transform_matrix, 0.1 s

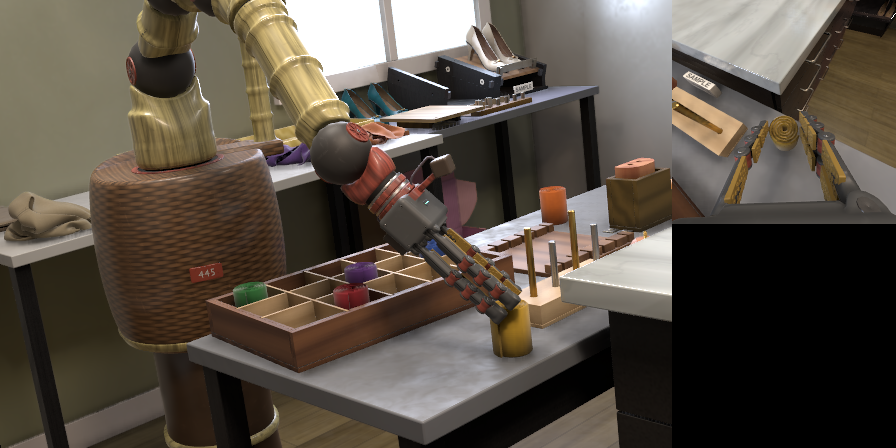R 865 300 81, 39 57 -72, 82 -57 -1, 51. Camera 2051 -202 498, -95 24 -23, 27 95 -14
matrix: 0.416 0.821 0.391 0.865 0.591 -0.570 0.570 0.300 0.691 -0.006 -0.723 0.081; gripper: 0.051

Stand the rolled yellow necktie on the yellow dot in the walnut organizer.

matrix: 0.414 0.821 0.392 0.865 0.590 -0.571 0.571 0.300 0.693 -0.005 -0.721 0.102; gripper: 0.047
